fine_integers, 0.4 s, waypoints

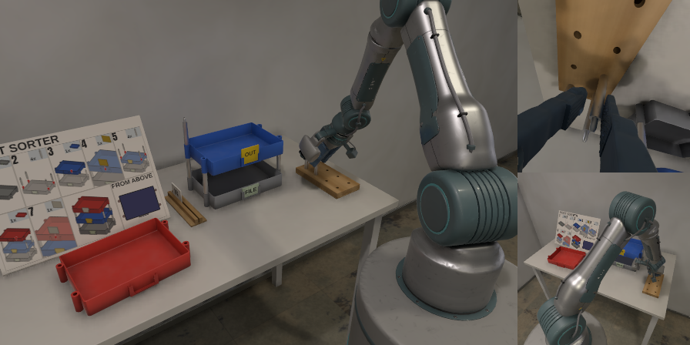R 657 -32 853, 51 19 -84, -34 94 0, 25. Camera -382 499 1465, 83 -27 -49, -31 -95 0
65657,-3192,85295,-4476,25327,1379,2459

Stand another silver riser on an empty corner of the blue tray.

65877,-3249,85042,-4462,25314,1375,2459
